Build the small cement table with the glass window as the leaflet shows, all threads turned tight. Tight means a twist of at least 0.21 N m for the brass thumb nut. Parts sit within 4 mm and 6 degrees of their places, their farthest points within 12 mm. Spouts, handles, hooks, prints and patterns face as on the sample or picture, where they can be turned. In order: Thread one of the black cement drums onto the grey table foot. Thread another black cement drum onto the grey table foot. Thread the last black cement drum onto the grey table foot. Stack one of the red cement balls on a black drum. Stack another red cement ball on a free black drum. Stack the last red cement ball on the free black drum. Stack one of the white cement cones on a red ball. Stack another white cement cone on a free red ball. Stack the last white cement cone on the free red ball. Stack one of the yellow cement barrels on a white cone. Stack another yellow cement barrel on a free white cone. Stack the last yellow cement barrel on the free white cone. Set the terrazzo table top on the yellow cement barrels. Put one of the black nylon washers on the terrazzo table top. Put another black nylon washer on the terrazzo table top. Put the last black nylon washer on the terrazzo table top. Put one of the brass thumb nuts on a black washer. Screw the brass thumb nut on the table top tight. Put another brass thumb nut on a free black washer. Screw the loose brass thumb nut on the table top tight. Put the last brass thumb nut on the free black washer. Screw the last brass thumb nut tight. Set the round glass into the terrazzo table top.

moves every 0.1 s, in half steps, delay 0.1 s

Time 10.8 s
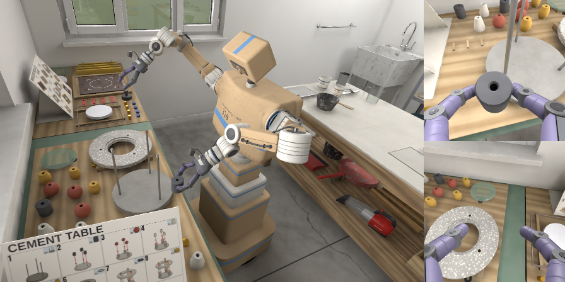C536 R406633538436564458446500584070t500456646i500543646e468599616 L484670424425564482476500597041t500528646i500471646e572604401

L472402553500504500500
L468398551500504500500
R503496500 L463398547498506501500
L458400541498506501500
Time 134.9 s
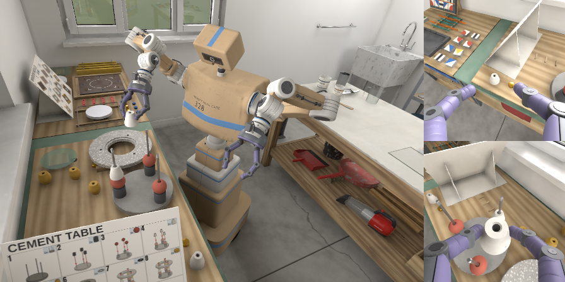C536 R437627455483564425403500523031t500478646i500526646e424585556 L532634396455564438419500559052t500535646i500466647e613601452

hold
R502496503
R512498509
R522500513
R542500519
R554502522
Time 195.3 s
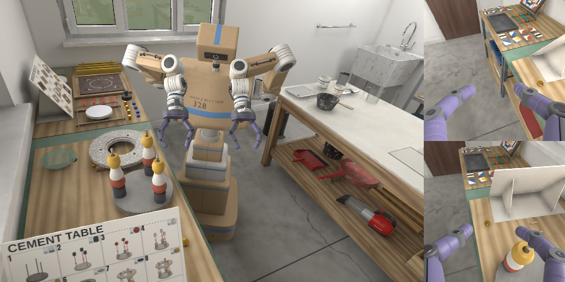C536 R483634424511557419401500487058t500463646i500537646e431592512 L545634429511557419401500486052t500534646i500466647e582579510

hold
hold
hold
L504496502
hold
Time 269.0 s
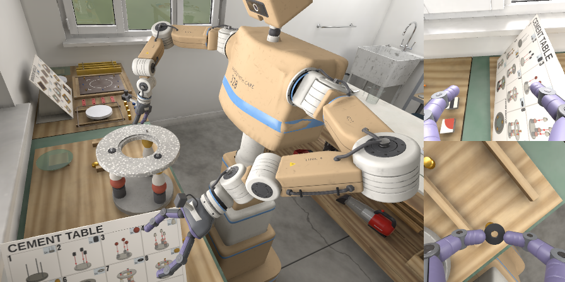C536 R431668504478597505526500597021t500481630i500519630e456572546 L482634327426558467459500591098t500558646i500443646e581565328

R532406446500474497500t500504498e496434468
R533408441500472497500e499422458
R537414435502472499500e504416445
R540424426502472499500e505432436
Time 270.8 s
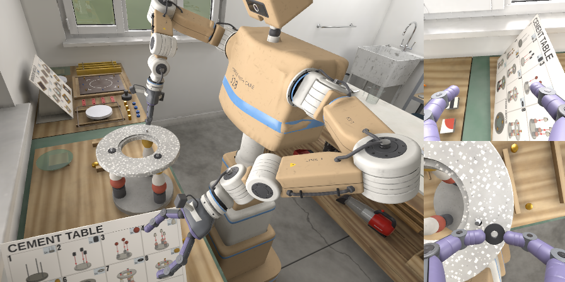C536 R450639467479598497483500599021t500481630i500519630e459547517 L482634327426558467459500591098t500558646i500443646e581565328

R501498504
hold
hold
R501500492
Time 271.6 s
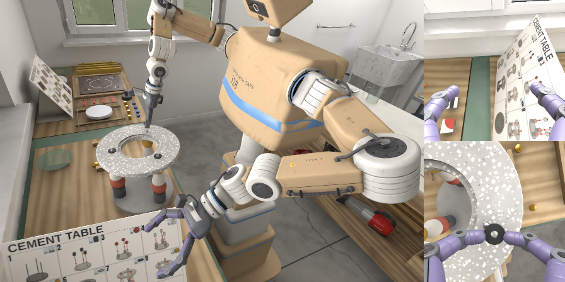C536 R449642461479598497483500599021t500481630i500519630e460549511 L482634327426558467459500591098t500558646i500443646e581565328

R501518492
R502514503
R501510504
R501508504
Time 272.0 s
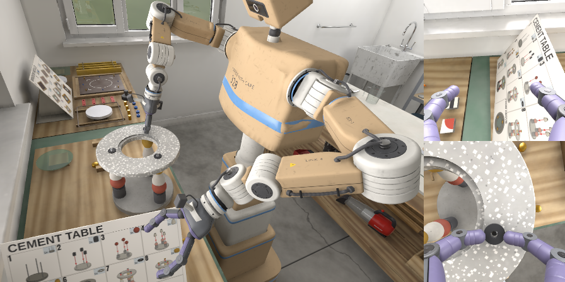C536 R449645460479598497483500599021t500481630i500519630e459551509 L482634327426558467459500591098t500558646i500443646e581565328

R502510503
R502510503
R501508502
R501506502
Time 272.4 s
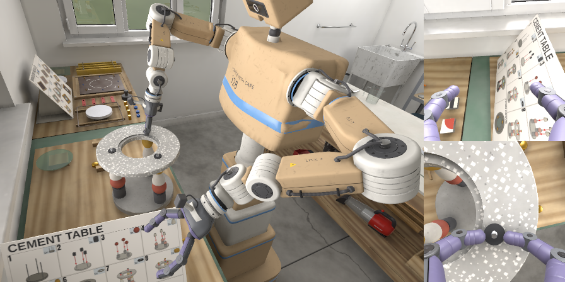C536 R449648459479598497483500599021t500481630i500519630e459553508 L482634327426558467459500591098t500558646i500443646e581565328

R502504503
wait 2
Rt500501500i500498500
Rt500500501i500500501
Rt500498500i500502500
Rt500495500i500505500
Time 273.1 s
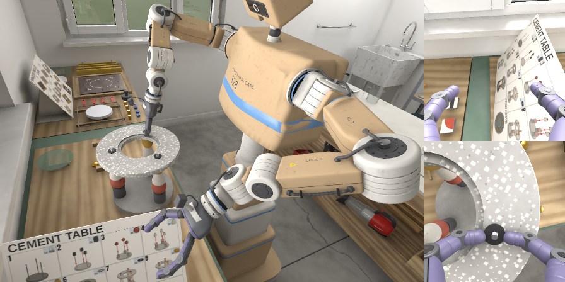C536 R449648459478598496483500599022t500481630i500519630e459553508 L482634327426558467459500591098t500558646i500443646e581565328

Rt500492500i500508500
Rt500491501i500509501
Rt500492501i500508501
Rt500494502i500507501
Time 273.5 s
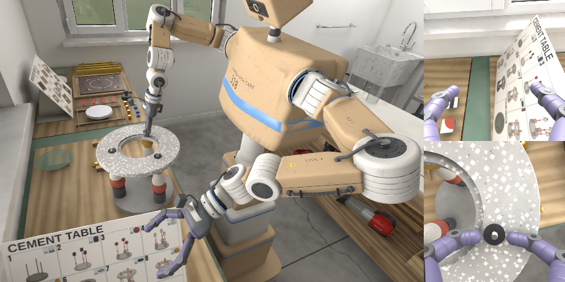C536 R449648459479598497483500599037t500472630i500525629e459553508 L482634327426558467459500591098t500558646i500443646e581565328

Rt500500501i500506502
Rt500502500
hold
Rt500502500i500504503
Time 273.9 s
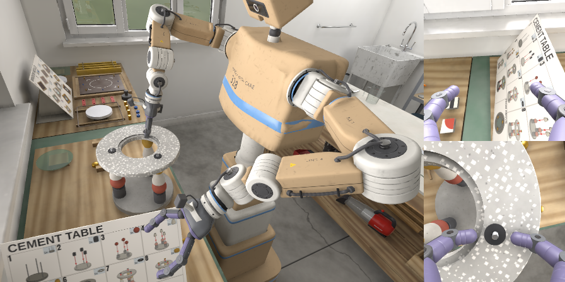C536 R449648459479598497483500599039t500472630i500527629e459553508 L482634327426558467459500591098t500558646i500443646e581565328

Rt500501500
hold
Ri500503503
hold
Ri500503504
R499494506 L498494507t500489500i500513500
R497482510498502501500 L490488513
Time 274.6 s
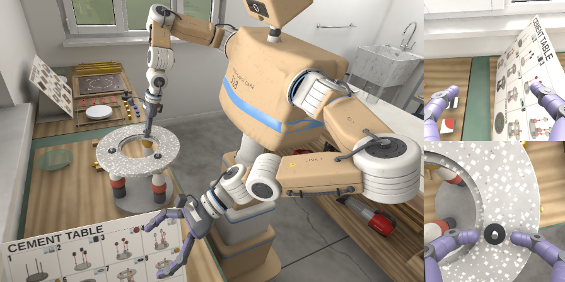C536 R449648459479598497483500599038t500473630i500527631e459553508 L482634327426558467459500591094t500556646i500445646e581565328

R485468524500508503500 L477478530502500496500t500490500i500513500e461488504
R471454544498514504500i500499499 L464470552504502492500t500495500i500512500
R455454566498518504500i500497498 L469476575506502485500t500496500i500512500
R440462584500524503500 L486492592509502478500t500495500i500512500
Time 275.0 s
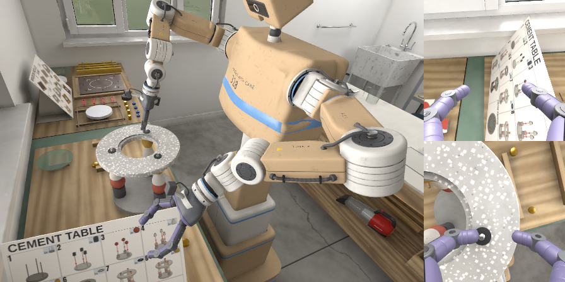C536 R443640468476597498492500600039t500473630i500529632e458548517 L476630337429563470461500592067t500545646i500462646e569560330

R440474594501526502500i500498498 L515516594509502476500t500493500i500505500
R444482599501528502500e499494573 L538540584509504476500t500489500i500505500
R456488605500530500500e503496575 L554556572509506476500t500499500i500502500
R470492607499530498500 L560564560508506477500t500494499i500514498
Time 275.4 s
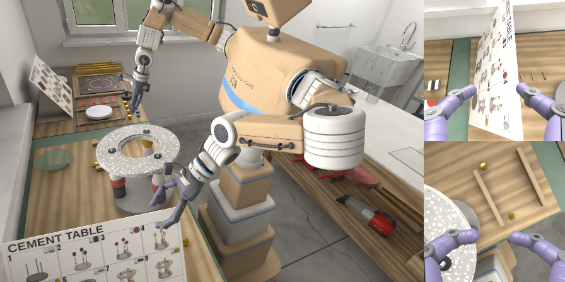C536 R430636491476597503515501599037t500473630i500527631e458546534 L484639356441578477464500593051t500537646i500469646e556556335

R485492611500526497500 L561568555507506480500t500495500i500501500
R499492616500524497500 L561572552507508480500t500495500e472528509
R514490609500520497500 L557574547507510480500i500499500e484544502
R526488603500516497500 L558580544509512478500t500499500i500497500e489558496
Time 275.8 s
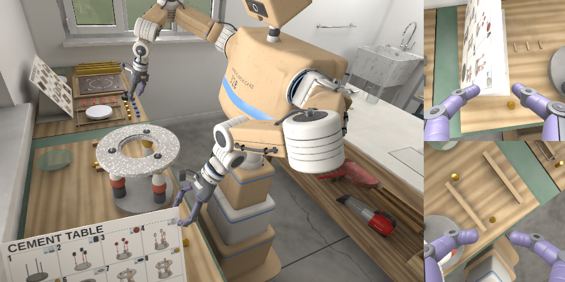C536 R429635512479597506530501596037t500473630i500527630e462548554 L494653366451586483469501595044t500532646i500472646e551563336

R528488579502510499500 L553584541507512480500
R523492550502506499500 L545586537506514478500t500499500
R513494528 L532590533507518475500
L514594529505522474500
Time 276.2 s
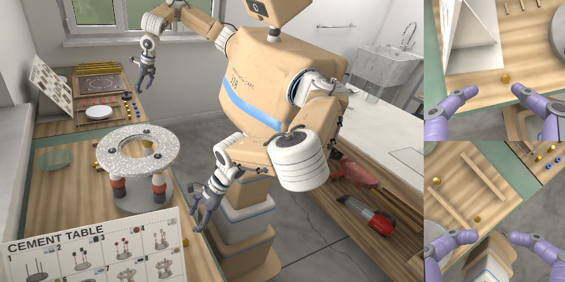C536 R434634524480598507535501594037t500473630i500527630e468549565 L504672374465593492479501598045t500531646i500470646e547575338

L492590523505522474500
L470576513505520476500
L462556506502516483500
L473536500500512490500
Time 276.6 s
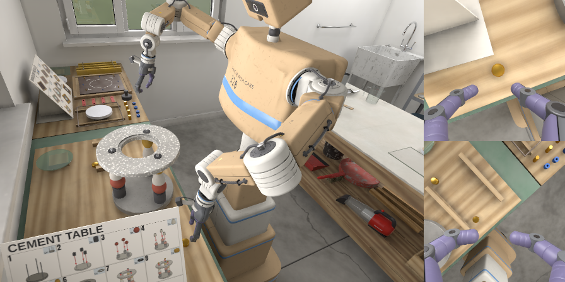C536 R434634524480598507535500594037t500473630i500527630e468549565 L499690377481598498494500600045t500531646i500470646e538584346

L487518500
L497506500
R504496499
L502496499502500499500
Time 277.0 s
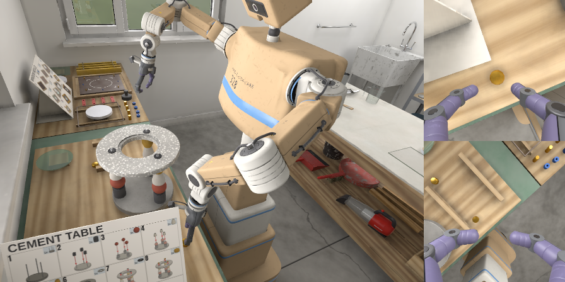C536 R434634525480598507535500594037t500473630i500527630e468549565 L497693377482598499496501600045t500531646i500470646e536586348

L502496499
hold
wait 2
L504498499
R505496496 L503500498
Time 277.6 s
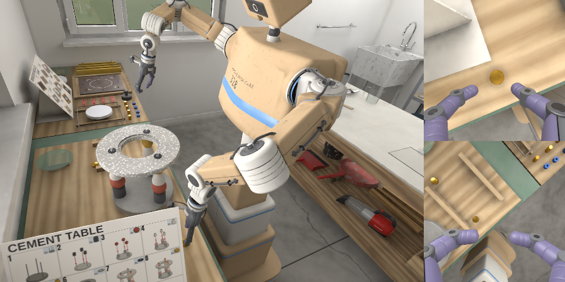C536 R434634525480598507535500594037t500473630i500527630e468549565 L497692377483599499496500600045t500531646i500470646e536586348

L503500498
hold
hold
L501506502
L500516503
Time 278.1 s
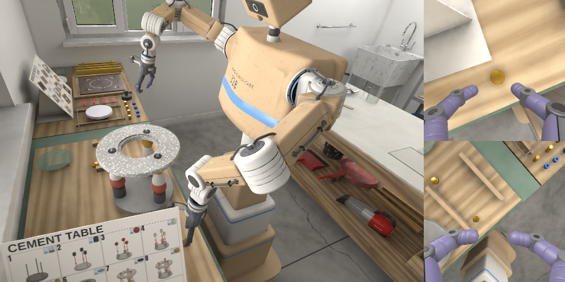C536 R434633524480598507535500594037t500473630i500527630e468549565 L497693377483599499496500600045t500531646i500470646e536586348

L499530506
R504496499 L498540507
L499542506
L500540503
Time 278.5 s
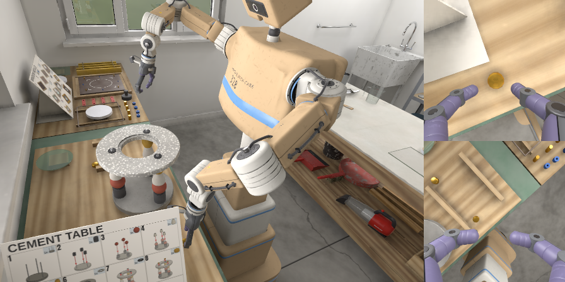C536 R434633524480598507534500594037t500473630i500527630e468549565 L496700378483599499496500600045t500531646i500470646e535592351

L503530500
L503520500
L503514500
L502510499
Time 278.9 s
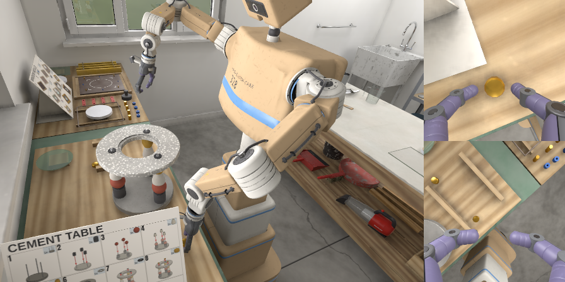C536 R434633524480598507535500594037t500473630i500527630e468549565 L496707379483599499496500600045t500531646i500470646e535596353

hold
Li500500501
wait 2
Lt500495500i500504500
L503500500
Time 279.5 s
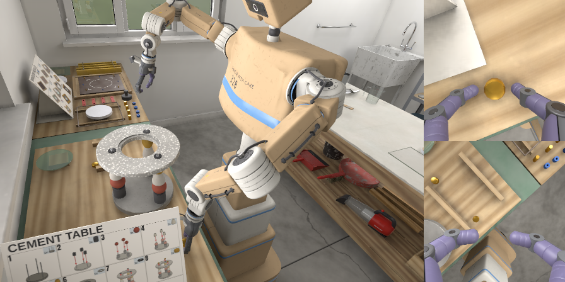C536 R434633524480598507535500594037t500473630i500527630e468549565 L496707379483599499496500600043t500530646i500471646e535596353

Li500504500
Lt500495500i500505500
Lt500495500
Lt500495500i500500501
L504500499t500494500i500499500
Lt500494500
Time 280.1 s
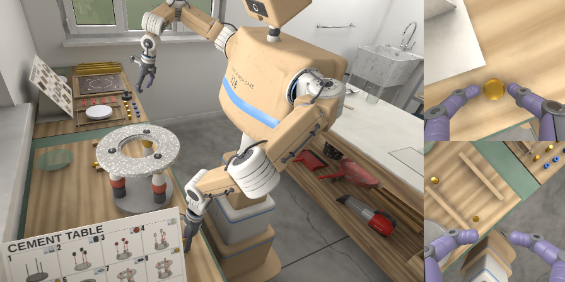C536 R434633524480598507535500594037t500473630i500527630e468549565 L496707379483599499496500600035t500523646i500472647e535596353

Lt500494500
Lt500494500
Lt500493499
Lt500493499
Lt500497499i500502500
Lt500489496i500514497
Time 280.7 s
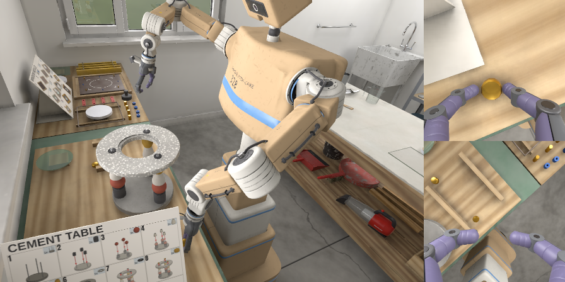C536 R434633524480598507535500594037t500473630i500527630e467549565 L496707379483599500496499600031t500519647i500471647e535596353

Lt500482492i500526491
Lt500478489i500532487
Lt500480491
hold
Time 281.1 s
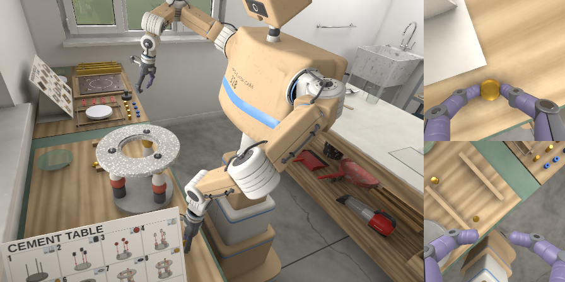C536 R434633524480598507535500594037t500473630i500527630e468549565 L496708378483599499496500600024t500514645i500474646e535596353

hold
L503498500t500483493i500528490
Lt500482492i500530489
Lt500481491i500531487
hold
Lt500486494i500523492
Lt500493497i500514496
L503492500
L501482502498502501500t500492497
L498460507498508501500
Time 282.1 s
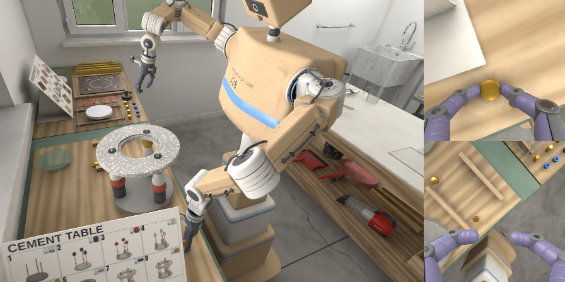C536 R434633524480598507535500594037t500473630i500527630e468549565 L496707379483599499497500600025t500516645i500474646e535595353

L492436516500514500500
L488418524500518500500t500490497i500516496
L487406530500522500500t500488495i500519494
L485398534500524500500t500485494i500522493e480424503
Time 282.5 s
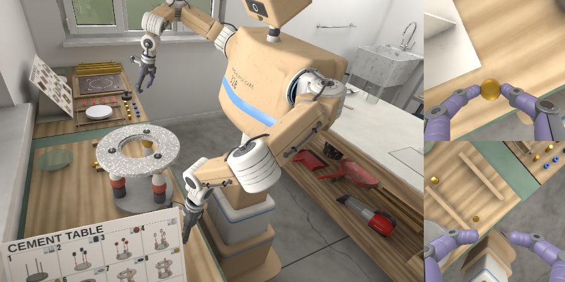C536 R434633524480598507535500594037t500473630i500527630e468549565 L494693383482598501507501600025t500516646i500474646e533584351

L486398535502524499500t500483493i500525491
L485398536502522499500t500482491i500528489
L485398536500522500500t500480490i500531487
L483398535499522498500
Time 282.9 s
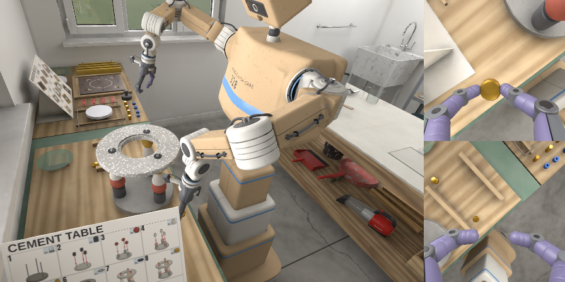C536 R434633524480598507535500594037t500473630i500527630e468549565 L491672390483598504524500597024t500515645i500475646e530569353

L482400536499520498500t500481491
L479402538500520500500
L475406543500520500500
L469412548500522500500
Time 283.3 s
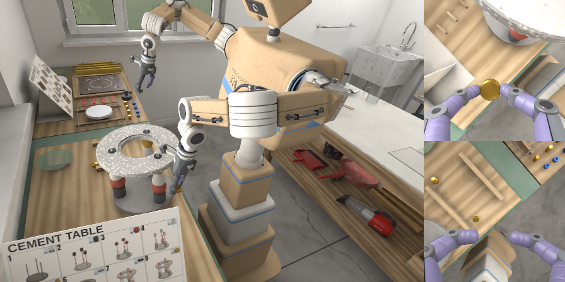C536 R434633524480598507535500594037t500473630i500527630e468549565 L486651398483598506539501592024t500514645i500475646e528555358

L460422557502522499500
L453438565502522499500
L452460563500518500500
L457476552500514500500
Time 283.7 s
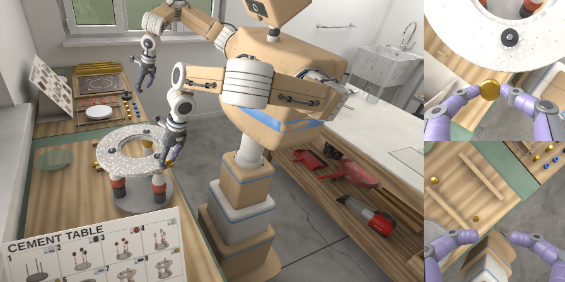C536 R434633524480598507535500594037t500473630i500527630e468549565 L477637411485599509553500585024t500514645i500475646e522548371

L471488534500508500500
L484494519501504502500
hold
hold
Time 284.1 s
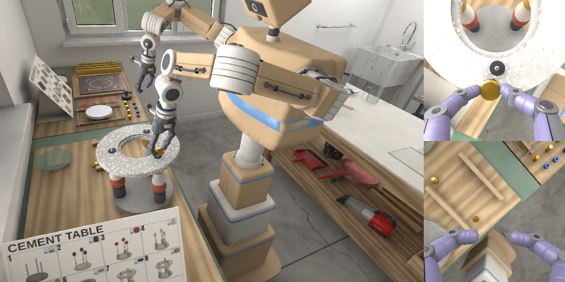C536 R434633524480598507535500594037t500473630i500527630e467549565 L470635418486599510557500582024t500514645i500475646e520548377

hold
hold
R503498500 L499498508
L495502516
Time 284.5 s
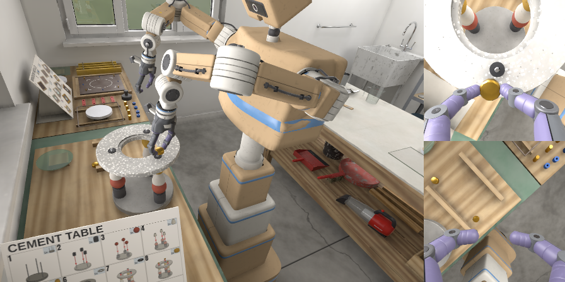C536 R434633524480598507535500594037t500473630i500527630e468549565 L470635418486598510557500582024t500514645i500475646e519548377

L491510524
L491516524
L493518518
L498516507
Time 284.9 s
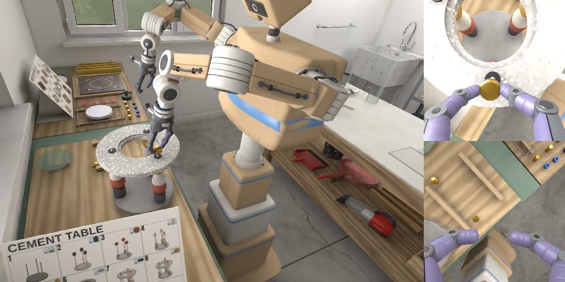C536 R434634524480598507535500594037t500473630i500527630e468549565 L468638423486599510557500582024t500514645i500475646e517551382

L503512500
L504508499
L503508498
L503506498
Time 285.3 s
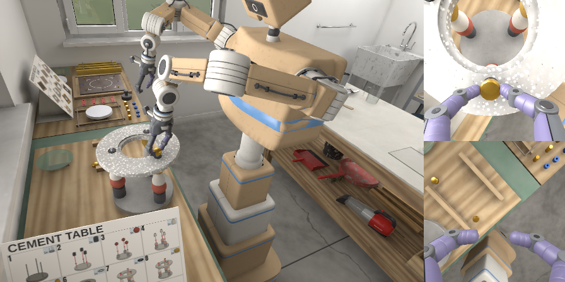C536 R434633524480598507534500594037t500473630i500527630e468549565 L468641423486598510557500582024t500514645i500475646e516552382

L504504499
L504502499
hold
L503498500
